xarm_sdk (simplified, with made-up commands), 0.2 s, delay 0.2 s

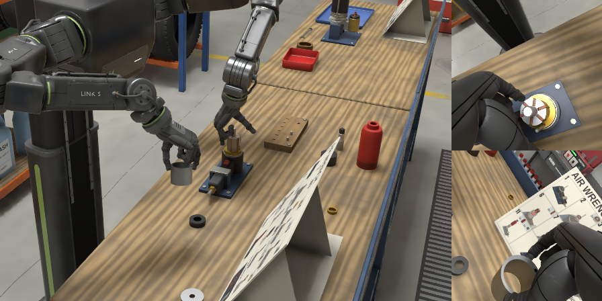R 423 -198 201, 0 0 -100, 82 57 0, 28, tips 13 11 105, 13 65 105, 6 38 53, -9 36 47, -19 35 43. L 390 128 119, 40 30 -87, 82 31 48, 55, tips 13 7 104, 12 -86 105, 5 -36 62, -8 -34 55, -18 -32 50. Base. Camera 1070 -1224 920, -41 77 -49, 87 48 4
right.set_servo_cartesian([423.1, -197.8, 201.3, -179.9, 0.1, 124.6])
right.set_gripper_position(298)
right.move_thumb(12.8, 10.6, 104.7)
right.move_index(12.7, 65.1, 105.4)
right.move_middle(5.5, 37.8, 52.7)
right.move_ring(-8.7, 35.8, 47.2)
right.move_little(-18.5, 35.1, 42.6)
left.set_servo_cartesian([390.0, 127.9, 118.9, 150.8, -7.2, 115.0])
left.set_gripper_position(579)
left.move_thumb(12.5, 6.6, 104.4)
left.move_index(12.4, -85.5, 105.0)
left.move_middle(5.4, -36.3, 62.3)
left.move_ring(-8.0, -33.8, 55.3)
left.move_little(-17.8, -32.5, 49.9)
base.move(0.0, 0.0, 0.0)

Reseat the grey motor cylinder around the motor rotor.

right.set_servo_cartesian([422.9, -197.7, 202.1, -179.9, 0.2, 124.6])
right.set_gripper_position(140)
right.move_thumb(13.6, 30.5, 101.6)
right.move_index(14.5, 45.6, 101.3)
right.move_middle(5.5, 37.8, 52.6)
right.move_ring(-9.0, 35.2, 47.0)
right.move_little(-18.3, 35.1, 42.5)
left.set_servo_cartesian([388.1, 126.9, 164.9, 150.8, -7.2, 115.0])
left.set_gripper_position(575)
left.move_thumb(12.6, 6.6, 104.4)
left.move_index(12.6, -85.0, 105.2)
left.move_middle(5.3, -36.3, 61.6)
left.move_ring(-8.0, -33.7, 55.3)
left.move_little(-17.3, -32.4, 49.3)
base.move(0.1, 0.1, 0.0)
